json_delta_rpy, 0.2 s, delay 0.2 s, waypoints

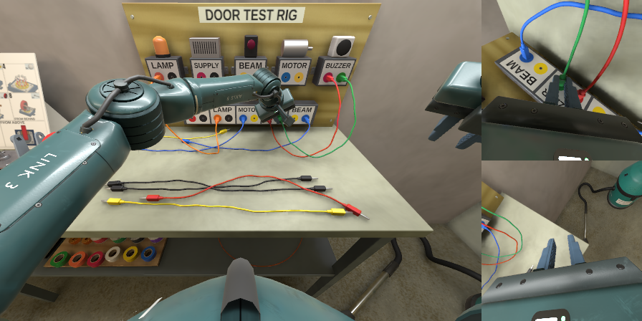R 348 -356 189, 40 -42 -82, -72 -69 0, 24. L 664 -143 70, 58 -40 -71, 0 87 -49, 11. Base. Head 0 40. Camera 111 1 334, 77 0 -64, 0 -100 0

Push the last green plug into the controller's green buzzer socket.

{"right": {"position": {"x": 2.3, "y": -0.8, "z": -1.8}, "rotation": {"roll": 0.1, "pitch": 0.2, "yaw": 0.0}}, "left": {"position": {"x": 18.0, "y": -1.9, "z": -4.2}, "rotation": {"roll": -0.5, "pitch": -1.4, "yaw": 0.4}, "grip": 0.00}, "base": {"forward": 0.5, "left": -1.0, "turn_left": 0.0}, "head": {"pan": -0.1, "tilt": -0.1}}
